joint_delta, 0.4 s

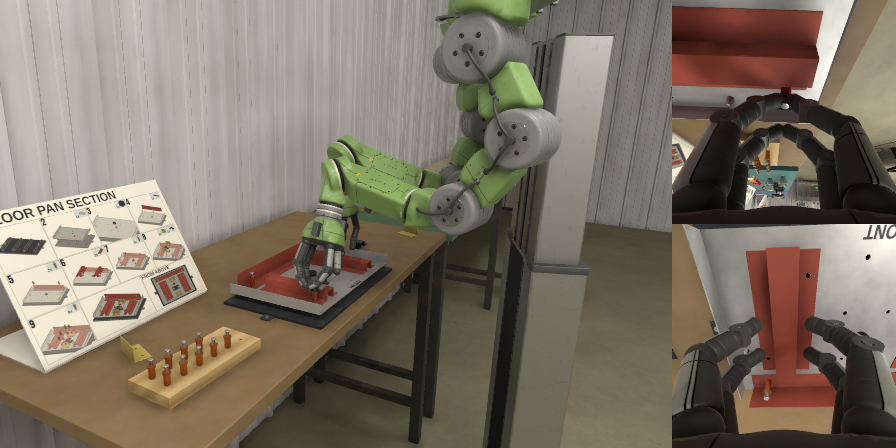R joints -12 -27 34 104 123 143 66, 358 -143 927, 2 -1 -100, 34 94 0, 42, tips 19 -29 147, 18 29 146, -18 29 147, -18 -29 147. L joints -33 -31 56 76 22 -130 55, 392 118 922, 17 39 -91, -94 35 -2, 2, tips 18 9 146, 18 -8 146, -18 -6 145, -18 4 146. Torso joints 826. Base. Camera 212 1151 1352, 12 -96 -27, -99 -13 2

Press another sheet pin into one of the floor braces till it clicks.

R500498501501499501499499i500500500m500500500r500500500 L497497510498508484508498t500488495i500519492m500515493r500485493 B500500500
